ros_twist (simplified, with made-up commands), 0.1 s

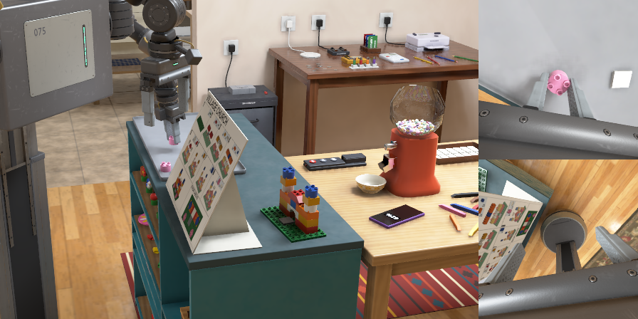R 455 -38 363, 0 0 -100, 0 -100 0, 110. L 32 574 47, 5 13 -99, 93 -36 0, 30. Base. Camera 1295 -1184 803, -47 81 -36, 86 51 2

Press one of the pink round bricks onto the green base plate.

right_twist: {linear: {x: 0.000, y: 0.000, z: 0.000}, angular: {x: 0.00, y: 0.00, z: 0.00}}
right_gripper: {position: 0.110}
left_twist: {linear: {x: 0.132, y: -0.014, z: 0.074}, angular: {x: 0.00, y: 0.00, z: 0.00}}
left_gripper: {position: 0.000}
cmd_vel: {linear: {x: 0.000, y: 0.000}, angular: {z: 0.00}}
